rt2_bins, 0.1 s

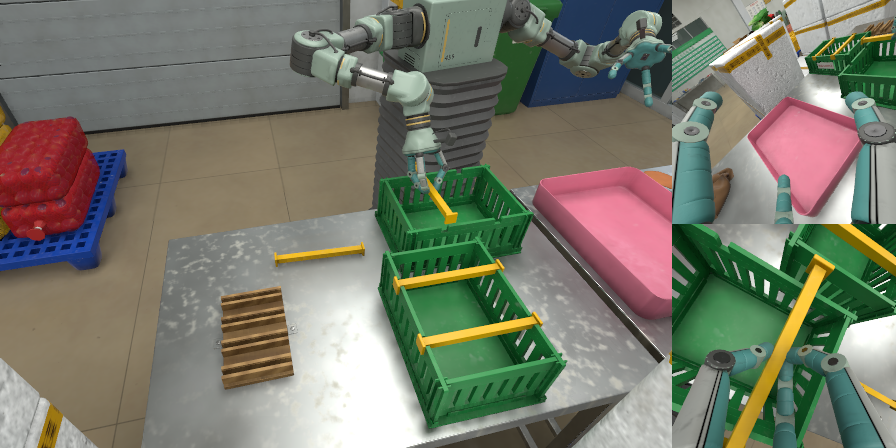R 513 -347 169, 51 -1 -86, -16 -98 -8, 10, tips 0 -21 146, 8 5 144, -5 5 144. L 521 284 357, 73 -62 -29, -64 -77 2, 142, tips 0 82 147, 71 -41 147, -71 -41 147. Base. Camera 1189 -857 776, -70 27 -67, 37 93 -1

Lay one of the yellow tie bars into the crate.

0 128 128 127 128 128 128 255 128 128 128 128 128 128 128 128 128 128 128 128 128 128 128 0 128 128 128 128 128 128 128 128 128 128 128 128
